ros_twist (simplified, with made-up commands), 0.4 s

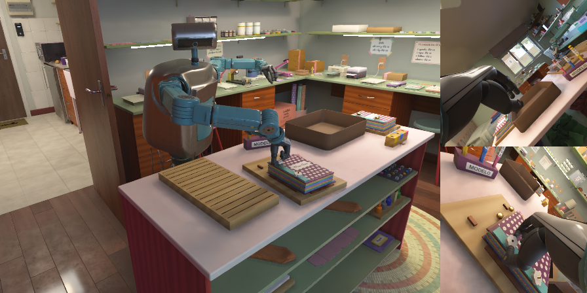R 580 -313 878, 0 0 -100, 42 91 0, 12, tips 18 27 107, 17 65 108, 6 44 67. L 387 515 1038, 45 -50 -74, -49 56 -67, 14, tips 15 -32 124, 21 -61 126, 4 -61 125. Base. Camera 735 -1372 1385, -32 87 -38, 94 34 -3

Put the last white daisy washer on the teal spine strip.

right_twist: {linear: {x: 0.000, y: 0.000, z: -0.012}, angular: {x: 0.00, y: 0.00, z: 0.00}}
right_gripper: {position: 0.010}
right_thumb: {thumb_x: 0.000, thumb_y: 0.000, thumb_z: 0.000}
right_index: {index_x: 0.000, index_y: 0.000, index_z: 0.000}
right_middle: {middle_x: 0.000, middle_y: 0.000, middle_z: 0.000}
left_twist: {linear: {x: 0.000, y: 0.000, z: 0.000}, angular: {x: 0.00, y: 0.00, z: 0.00}}
left_gripper: {position: 0.014}
left_thumb: {thumb_x: 0.000, thumb_y: 0.000, thumb_z: 0.000}
left_index: {index_x: 0.000, index_y: 0.000, index_z: 0.000}
left_middle: {middle_x: 0.000, middle_y: 0.000, middle_z: 0.000}
cmd_vel: {linear: {x: 0.000, y: 0.000}, angular: {z: 0.000}}
